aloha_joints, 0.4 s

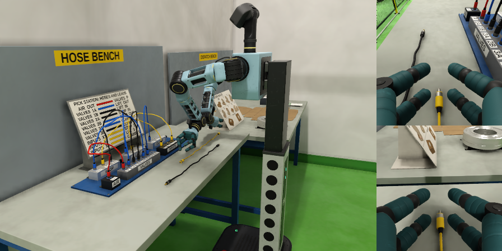R joints 79 7 -139 93 80 -108 -82, 325 -256 83, -2 -92 -39, -100 2 0, 20, tips 19 -18 131, 19 18 131, -19 18 131, -19 -18 131. L joints 81 5 -143 95 83 -105 -81, 323 262 83, 1 92 -39, 100 -1 0, 20, tips 19 18 131, 19 -18 131, -19 -18 130, -19 18 131. Torso joints 838. Base. Camera -342 1557 574, 42 -87 -25, -90 -43 -2
[1.421, 0.086, -2.491, 1.659, 1.443, -1.829, -1.412, 0.18, 0.019, 0.018, 0.131, 0.019, -0.018, 0.131, -0.019, -0.018, 0.130, -0.019, 0.018, 0.131, 1.372, 0.128, -2.419, 1.624, 1.400, -1.893, -1.427, 0.18, 0.019, -0.018, 0.131, 0.019, 0.018, 0.131, -0.019, 0.018, 0.131, -0.019, -0.018, 0.131, 0.838, 0.000, 0.000, 0.000]

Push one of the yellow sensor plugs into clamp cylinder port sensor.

[1.310, 0.051, -2.514, 1.496, 1.410, -1.788, -1.451, 0.18, 0.019, 0.018, 0.131, 0.019, -0.018, 0.131, -0.019, -0.018, 0.131, -0.019, 0.018, 0.131, 1.279, 0.097, -2.464, 1.516, 1.334, -1.839, -1.455, 0.18, 0.019, -0.018, 0.131, 0.019, 0.018, 0.131, -0.019, 0.018, 0.131, -0.019, -0.019, 0.131, 0.838, 0.000, 0.000, 0.000]
